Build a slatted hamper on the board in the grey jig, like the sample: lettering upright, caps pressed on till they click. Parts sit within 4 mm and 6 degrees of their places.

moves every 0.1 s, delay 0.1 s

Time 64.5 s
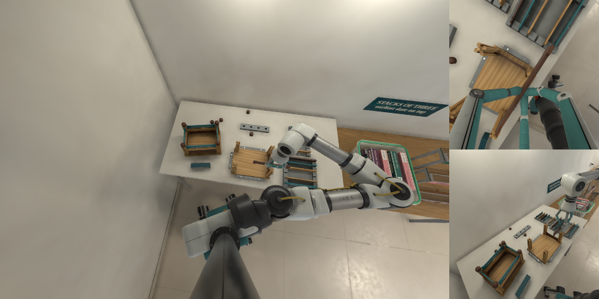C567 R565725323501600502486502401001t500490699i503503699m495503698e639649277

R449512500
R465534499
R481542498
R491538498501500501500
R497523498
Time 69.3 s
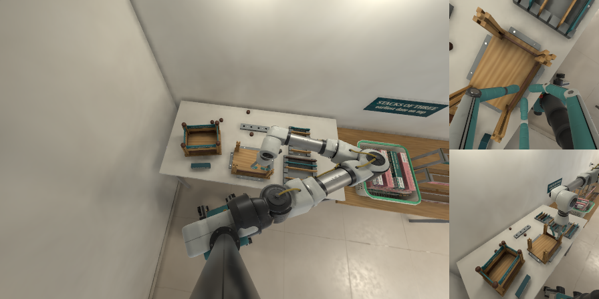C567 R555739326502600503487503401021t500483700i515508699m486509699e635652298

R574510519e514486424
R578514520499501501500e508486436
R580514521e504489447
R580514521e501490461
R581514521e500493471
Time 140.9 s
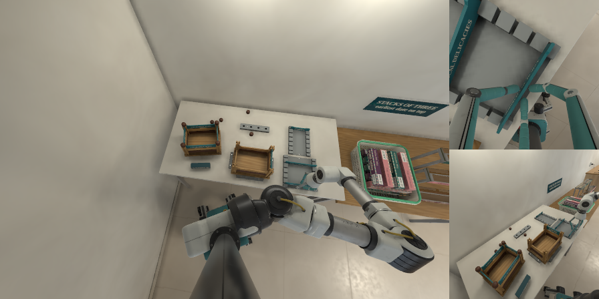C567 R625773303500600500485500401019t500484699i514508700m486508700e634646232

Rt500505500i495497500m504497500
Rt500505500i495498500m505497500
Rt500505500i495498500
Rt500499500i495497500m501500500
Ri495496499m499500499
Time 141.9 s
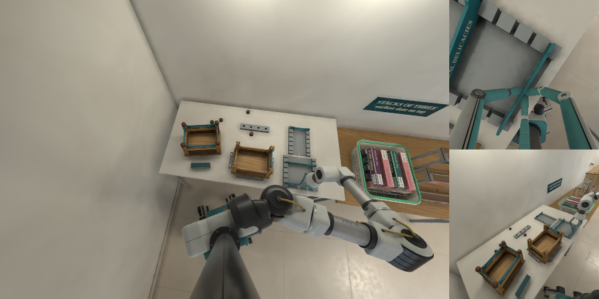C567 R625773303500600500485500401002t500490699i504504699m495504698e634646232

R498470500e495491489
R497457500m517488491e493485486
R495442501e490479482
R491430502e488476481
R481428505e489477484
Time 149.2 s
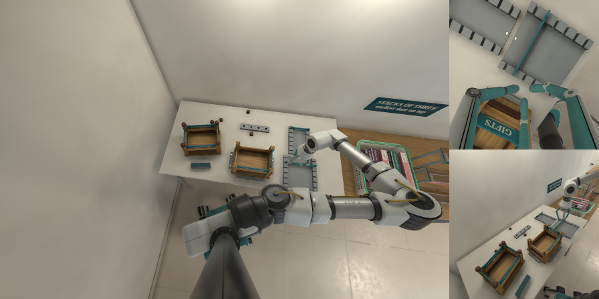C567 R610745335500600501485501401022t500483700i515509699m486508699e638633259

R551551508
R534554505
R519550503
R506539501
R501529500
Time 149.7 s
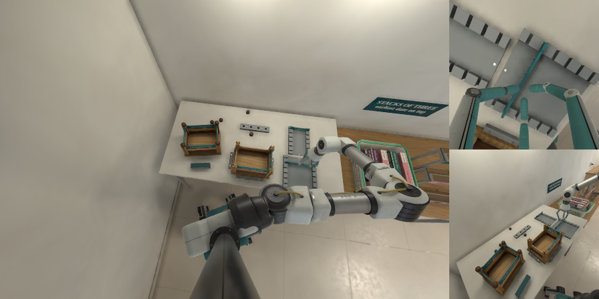C567 R630767338499600500485500401022t500483700i515509699m486508699e639640268

R499516499
hold
R498501499
hold
hold
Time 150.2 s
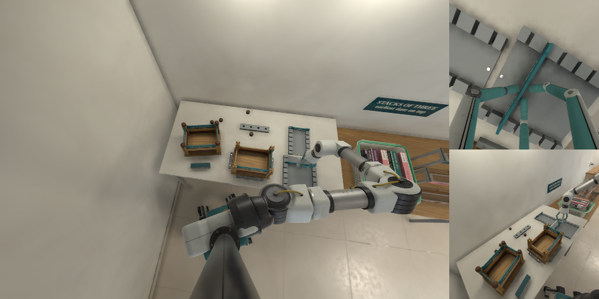C567 R630773338500600500485500401022t500483700i515509699m486508699e639641270

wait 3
R498498500
hold
hold
R499499501t500506500i496497500m503498501
R499500502499500500500
Rt500506500i496497500m504498500e500506504
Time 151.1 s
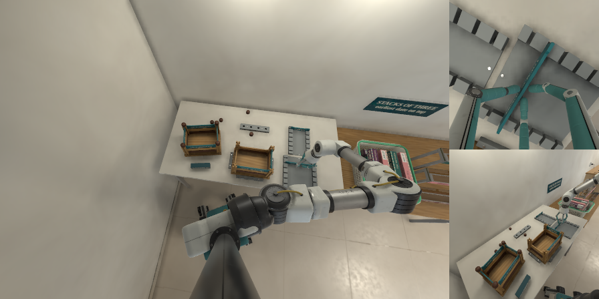C567 R630773338500600500485500401016t500486700i513507699m487508700e639641271

Rt500506500i496498500m505497500
Rt500502500i496498500m505497500
Rt500500499i501500500m505497500
Rt500500499m506496499
Rt500502499i499499499m502498499
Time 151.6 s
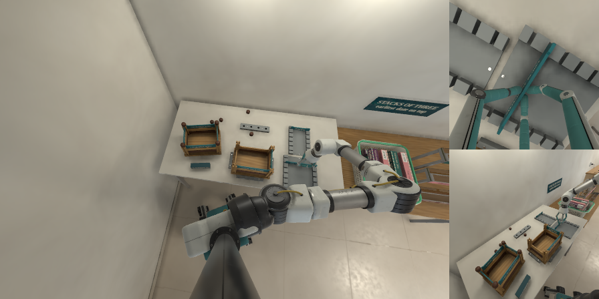C567 R630772339500600500485500401009t500488700i510506700m493505700e639641271

Rt500509497i490494496m508494496
R499497499t500515495i483490493m515490492
R499491499t500519493i481488492m520487490
R499483499i484488492m518487490
R498468499i485488493m518486491
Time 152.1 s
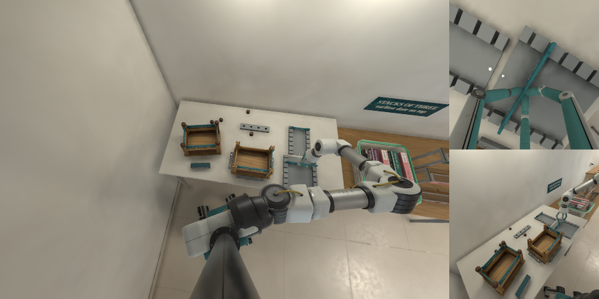C567 R630770338500600500485500401002t500491699i505504698m496504699e639640270

R496454500m517486491e500490479
R489438502e499488475
R479429505e498486478
R464428509e498488488
R451433513500500500500e499493499
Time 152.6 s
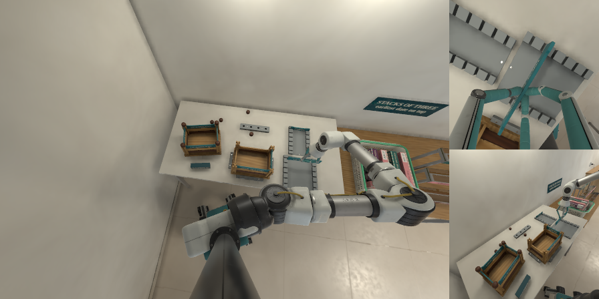C567 R626750340500600500485500401001t500491699i505504698m497504699e638636262

R438445517e501501513
R430456519
R424466520500499500500i485488493m516485491
R421472521
R420476521501500500500
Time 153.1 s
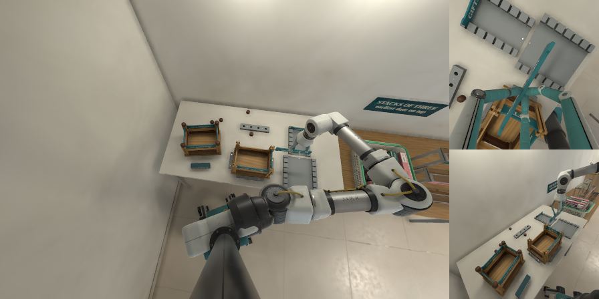C567 R600730347501600500485501401001t500491699i505504698m497504699e639636268

R419477521
R419477521
R421478521i486487493m515484491
R427484519
R436495516
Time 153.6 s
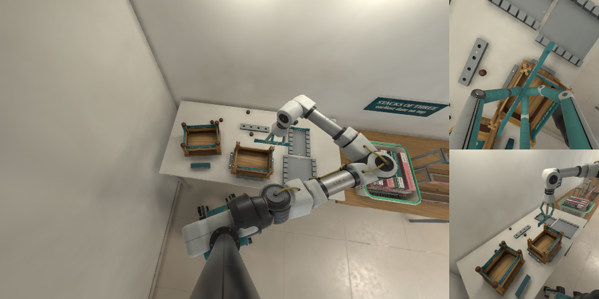C567 R564720357501600501485501401001t500490699i505504698m496504699e633650301

R452518512501500500500
R467539507
R482547503
R492540500
R497525499
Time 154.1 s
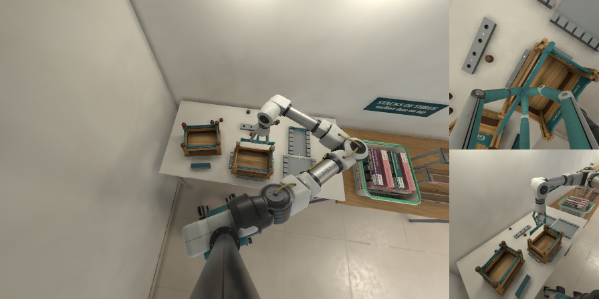C567 R551733361501600502485502401001t500490699i505504698m496504699e626659314

hold
Ri487487493m514484491
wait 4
R500498498
Rt499519493i488487494m514484492
hold
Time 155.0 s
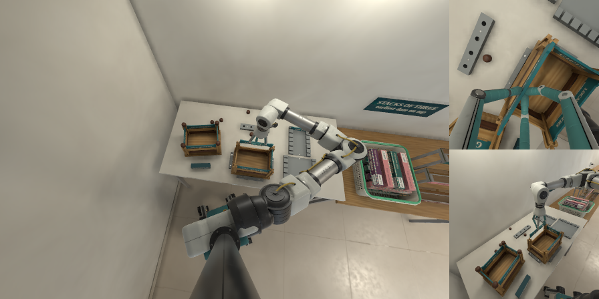C567 R550736361501600502485502401001t500490699i505504698m496504699e626660314

R499499498
hold
hold
R499500498
R498502497501501499500
R498503497t499519492i489487494m513483492
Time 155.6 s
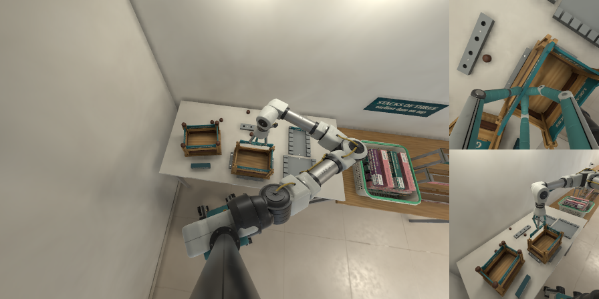C567 R550736360501600502485502401001t500490699i505504698m496504699e626660314

R498504498
R499507499
R499510499
R499514499
R499516499e501499499
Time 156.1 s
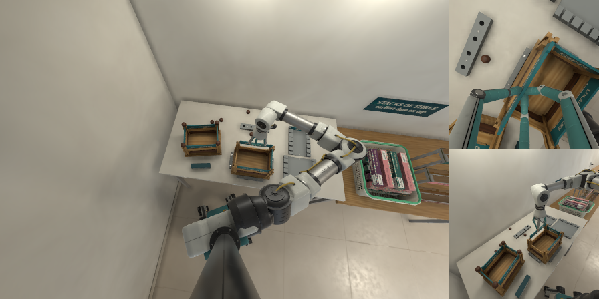C567 R550740360501600503484503401001t500490699i505503698m496503699e626660314

R499520498
R499521499
R499518498t499519492i490487494m512483492
R499513498
R499507498
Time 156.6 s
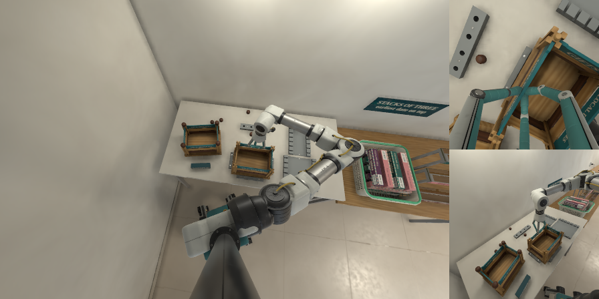C567 R550748360501600503484503401001t500490699i505503698m496503699e625661315

hold
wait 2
Rt500510497i495494498m506492497
R499498499t500500501i500500501m500500501
Rt500499500i501500500m499500500
R499498499t500499499i501500499m499500499
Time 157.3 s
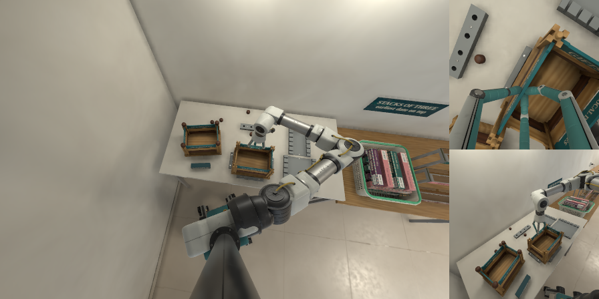C567 R550749360501600503484503401004t500488700i506504699m495504700e625662315

R499492499t500499499i502501499m498501499
R500483499t500498500i503501500m497501500
R503466500t500494500i507504501m490505500
R508455502t500495500m492504500
R521458509t500498500i505503501
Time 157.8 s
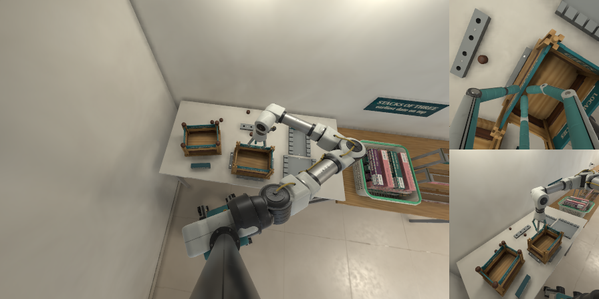C567 R551743360501600503484503401017t500482699i512507699m488507699e626661314

R536471517t500501500
R552490525
R564503532
R571511535499500500500
R574514535
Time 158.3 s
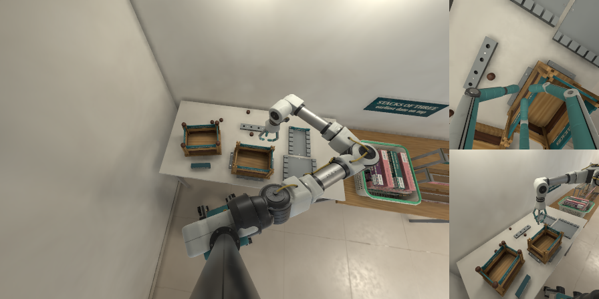C567 R569735370501600502484502401022t500482699i515508699m486509699e631655307

R574515536
R574515536500500500500
R573515536
R573515535
R573515535
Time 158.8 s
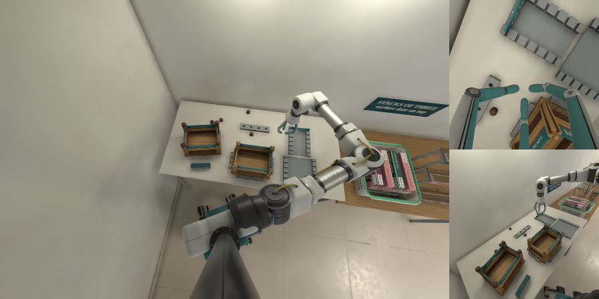C567 R600742385500600500484500401022t500482699i515508699m486509699e632653303

R573514535500499500500
R572515535
R569517534e480522534
R559529529e476524537
R547542522
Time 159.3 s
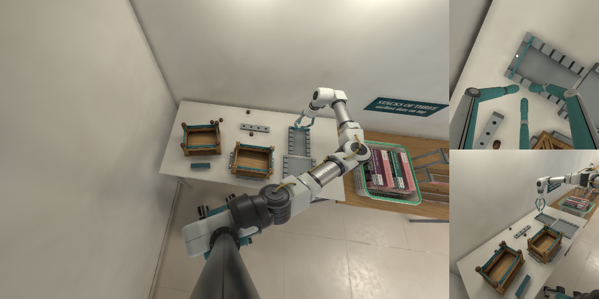C567 R630750401499600499485499401022t500482699i515508699m486509699e627659311

R529551513
R515552506
R505543501
R500531499
R499517498
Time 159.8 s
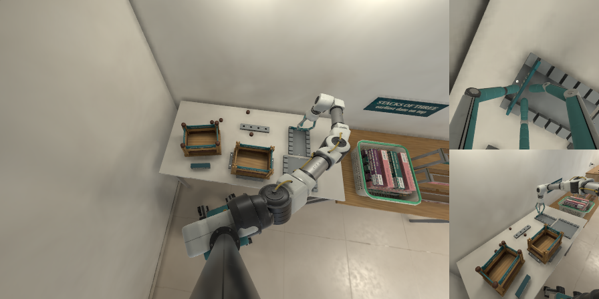C567 R641770406499600500485500401022t500482699i515508699m486509699e618670321

hold
R498501498
R498499498500500500500
hold
hold
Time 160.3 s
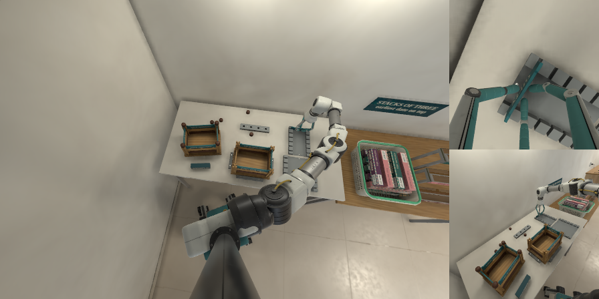C567 R641773406500600500485500401022t500482699i515508699m486509699e617672322

hold
R498497498t500504500i496498500m503498500
R497497499
Rt500504500i496497500
Rt500504500i496497500m503498500
Rt500504500i496498500
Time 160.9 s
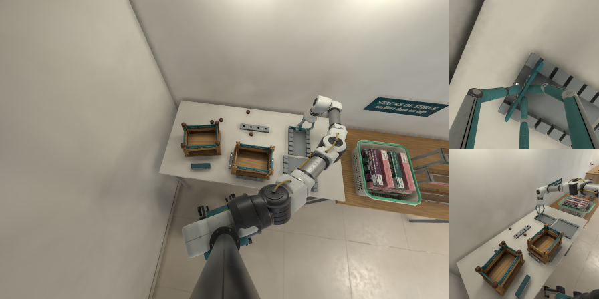C567 R640773406500600500485500401013t500487699i511506699m489507699e617672323

Rt500504500i495498500m503498501
Rt500499500i500500499m503498501
Ri501500500m504497500
Rm505496500
Rt500505499i496497499m504497498
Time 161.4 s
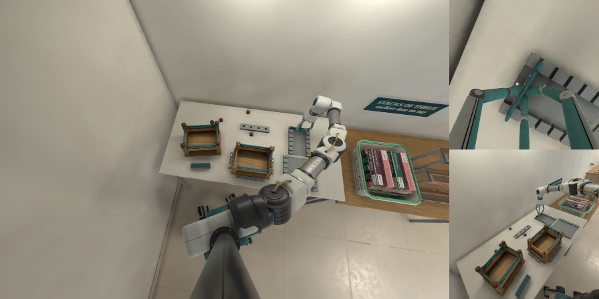C567 R640773406500600500485500401008t500487700i508506699m492505700e617672323

R499491498t500512496i488492495m510494495
R498483497t500517493i481489491m516489491
R497468497t500516493i481488490m518488490
R494456495500499500500i482488491
R484444490500496500500t500515495m518488491
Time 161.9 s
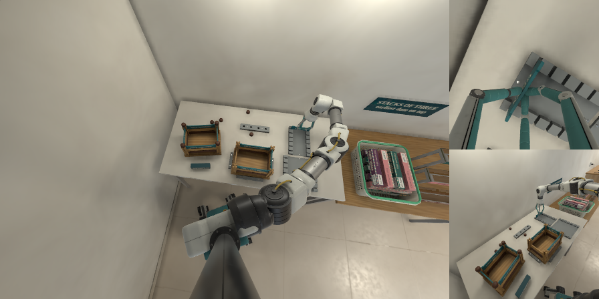C567 R640769406500600500485500401002t500490698i504504698m496504699e618670321

R470437483500491500500
R454441475500485500500
R442450469500479500500
R433463465500475501500
R428472463500472501500
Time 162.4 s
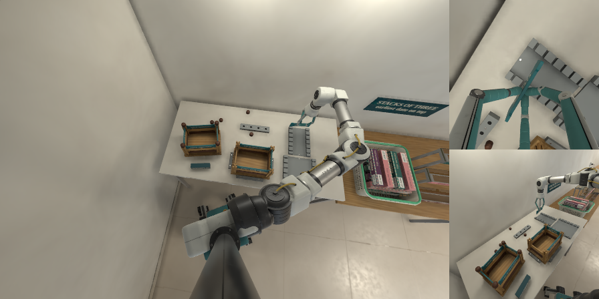C567 R627746399500600501500501400001t500490698i504504698m496504698e628658310

R426478462500470501500
R425481461500469501500
R426482461499469501500
R425482461499470501500
R426482462499470501500
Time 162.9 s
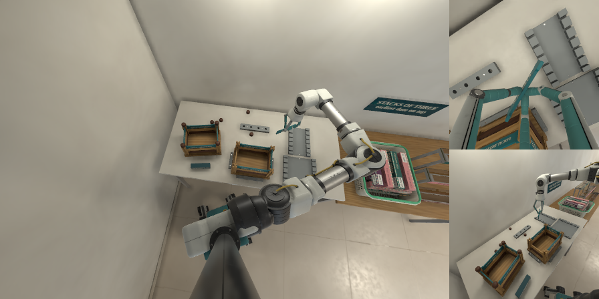C567 R594736383500600501545501411001t500490698i504504698m496504698e632652302

R426482462500470501500
R426482462500469501500
R426482462500469501500
R426482462499469501500
R426482462499470501500e483514531
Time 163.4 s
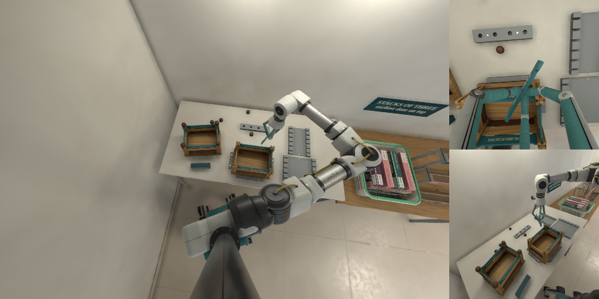C567 R563729368499600502579502439001t500490698i504504698m496504698e629655308

R426482462500470501500e476514537
R427483462500472501500e473513540
R430486463500476501500
R435493466499481500500
R449511473499487500500
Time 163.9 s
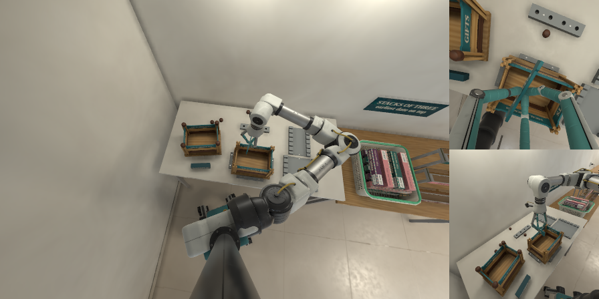C567 R534722353498600501597502475001t500490698i504504698m496504698e616662327

R463530481500491500500
R480538489
R491535493500498501500
R497522497
R499511498
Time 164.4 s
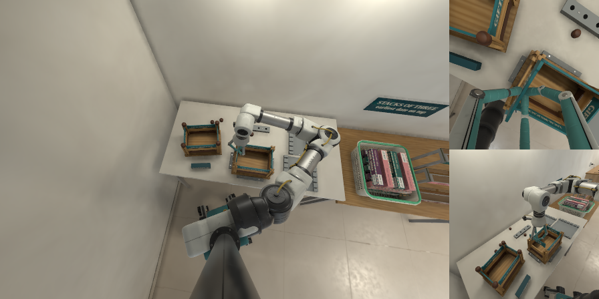C567 R522733346498600501599502485001t500490698i504504698m496504698e610668332

hold
hold
hold
R500501498
R500503498500501500500
R500504498
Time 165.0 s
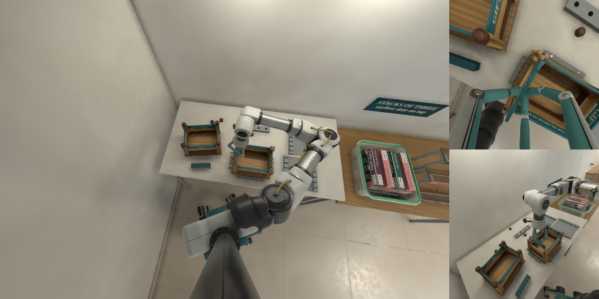C567 R522736346497600500599503485001t500490698i504504698m496504698e611669332

R499505498t500516494m517488492
R499507499
R499510499
R499514499
R499517498
